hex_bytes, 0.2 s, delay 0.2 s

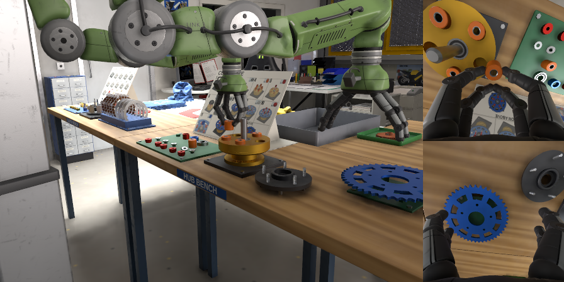R 333 181 757, 0 100 -1, -72 1 69, 126, tips 18 -85 140, 18 85 140, -18 85 140, -18 -85 140. L 60 212 1090, -1 100 0, -80 -1 60, 24, tips 19 20 146, 18 -20 146, -18 -5 146, -18 5 146. Base. Camera 1183, -1 25 97, 100 3 0

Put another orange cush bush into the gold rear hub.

8008008008008008000008008008008008008008008008008008008008077A2824800800800ECA800800800800800800800800800800800800800800800
